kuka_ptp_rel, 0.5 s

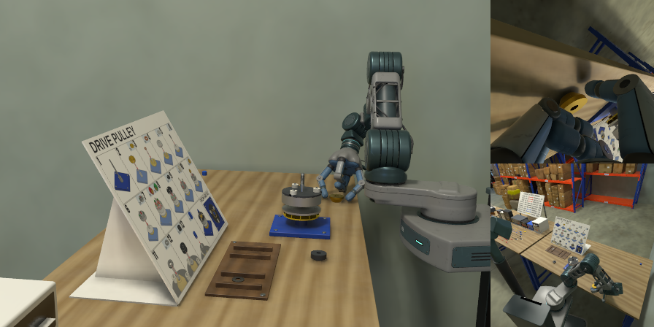R joints 26 77 29 116 -48 71 -119, 286 -261 20, 38 59 -72, 39 60 70, 0, tips 0 22 128, 36 0 157, 0 -18 96, -37 0 157. Torso joints 540. Base. Camera 776 1394 473, -12 -97 -21, -99 12 1

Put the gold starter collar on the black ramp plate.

PTP_REL {A1 -0.12, A2 0.08, A3 0.05, A4 0.08, A5 0.21, A6 -0.11, A7 -0.19}
SET_middle({middle_x 0.0, middle_y 0.5, middle_z -0.9})
